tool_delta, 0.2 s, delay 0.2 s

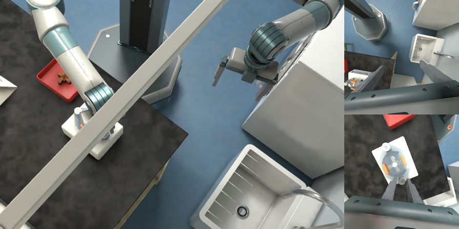R -79 1152 406, 0 100 0, 93 0 36, 33. L 324 947 491, 0 100 0, 95 0 -31, 128. Camera 1282, 12 92 38, 99 -13 0

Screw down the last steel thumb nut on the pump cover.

R500500500500500577480 L500500500
